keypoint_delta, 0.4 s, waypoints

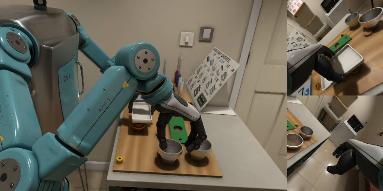R 96 309 429, -1 100 -1, 100 1 8, 42, tips 15 18 124, 21 75 125, 4 75 125. L 20 447 843, 0 100 0, -100 0 -4, 75, tips 15 -2 125, 21 -91 125, 4 -92 125. Base. Camera 532, 3 41 91, 100 -7 0

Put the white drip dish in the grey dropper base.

R500500500495500500504500500t500500500i500500500m500500500 L503501648514500499485501500t501484501i500510501m500505500 B500500500
